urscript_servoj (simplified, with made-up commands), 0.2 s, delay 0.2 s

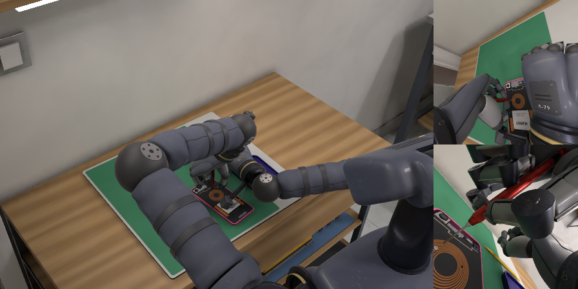R joints 68 15 -91 88 -20 -66 81, 681 36 835, 77 -5 -64, 62 31 72, 0, tips 35 65 102, 21 42 64, 5 40 64, -10 38 59, -22 38 55. L joints 110 21 -116 94 86 -85 115, 549 108 849, -20 -9 -98, -68 -70 20, 0, tips 18 -36 106, 19 -57 108, 6 -45 63, -10 -43 56, -22 -42 51. Torso joints 560. Base. Camera -283 470 1796, 69 -31 -66, -39 -92 2
right: servoj([1.1789, 0.2616, -1.5918, 1.5323, -0.3569, -1.1460, 1.4165])
right: rq_move(255)
right: set_thumb([0.035, 0.065, 0.102])
right: set_index([0.021, 0.042, 0.064])
right: set_middle([0.005, 0.040, 0.064])
right: set_ring([-0.010, 0.038, 0.059])
right: set_little([-0.022, 0.038, 0.055])
left: servoj([1.9179, 0.3595, -2.0320, 1.6420, 1.5083, -1.4777, 2.0039])
left: rq_move(255)
left: set_thumb([0.018, -0.036, 0.106])
left: set_index([0.019, -0.057, 0.108])
left: set_middle([0.006, -0.045, 0.063])
left: set_ring([-0.010, -0.043, 0.056])
left: set_little([-0.022, -0.042, 0.051])
set_torso([0.560])
set_base([0.000, 0.000, 0.0000])

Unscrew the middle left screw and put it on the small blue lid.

right: servoj([1.1773, 0.2607, -1.5926, 1.5302, -0.3589, -1.1456, 1.4180])
right: set_thumb([0.034, 0.065, 0.102])
right: set_index([0.021, 0.042, 0.065])
right: set_little([-0.022, 0.037, 0.055])
left: servoj([1.9232, 0.5128, -2.0267, 1.7750, 1.3589, -1.1700, 1.2908])
left: set_thumb([0.018, -0.045, 0.102])
left: set_index([0.020, -0.051, 0.105])
set_torso([0.561])
